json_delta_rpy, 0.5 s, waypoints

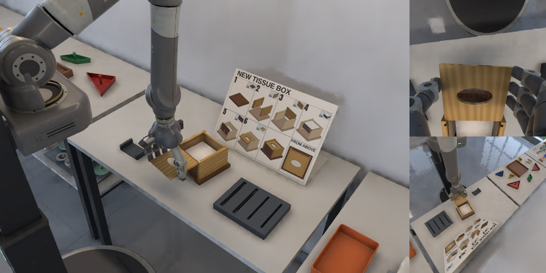R 388 -75 96, 1 2 -100, 4 100 2, 116, tips 0 -74 176, 30 65 178, 0 65 178, -30 65 178. Base. Camera -181 -874 974, 53 58 -62, 74 -68 0

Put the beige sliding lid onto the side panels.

{"arm": {"position": {"x": 14.6, "y": -0.1, "z": 0.8}, "rotation": {"roll": 0.0, "pitch": -0.1, "yaw": 0.0}, "grip": 0.66, "thumb": {"thumb_x": 0.0, "thumb_y": 8.6, "thumb_z": 1.2}, "index": {"index_x": 0.0, "index_y": -5.5, "index_z": 0.3}, "middle": {"middle_x": 0.0, "middle_y": -6.0, "middle_z": 0.3}, "ring": {"ring_x": 0.0, "ring_y": -3.2, "ring_z": 0.4}}}
